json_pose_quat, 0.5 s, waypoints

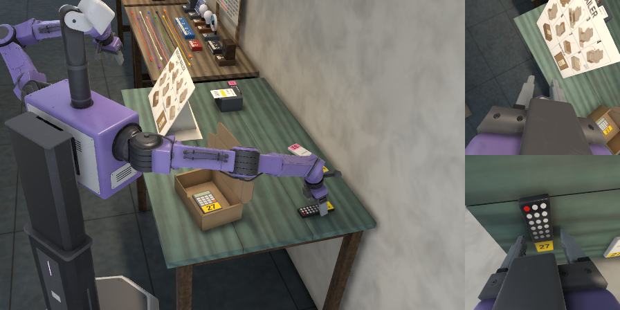R 588 -620 31, 26 -16 -95, 53 85 0, 71. L 449 280 383, 48 14 -87, 26 -97 -2, 34. Base. Camera -752 -1070 1229, 68 43 -59, 58 -81 7
{"right": {"position": [0.588, -0.620, 0.031], "rotation": [0.149, 0.271, 0.950, -0.043], "gripper": 0.071}, "left": {"position": [0.449, 0.280, 0.383], "rotation": [0.042, -0.958, -0.125, -0.255], "gripper": 0.034}, "base": [0.000, 0.000, 0.000]}

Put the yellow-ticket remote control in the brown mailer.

{"right": {"position": [0.588, -0.620, 0.018], "rotation": [0.150, 0.271, 0.950, -0.044]}, "left": {"position": [0.449, 0.279, 0.383], "rotation": [0.043, -0.958, -0.128, -0.252]}}
